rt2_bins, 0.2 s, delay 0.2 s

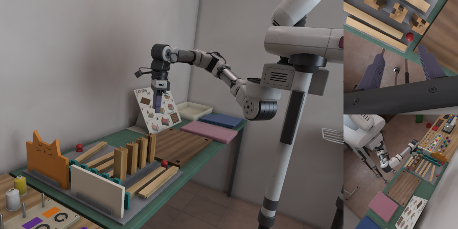R 614 171 1059, 0 1 -100, 66 -75 0, 56. Base. Camera 96 1020 1318, 45 -85 -27, -87 -49 10

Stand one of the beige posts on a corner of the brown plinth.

0 139 117 99 127 129 74 125 128 128 128
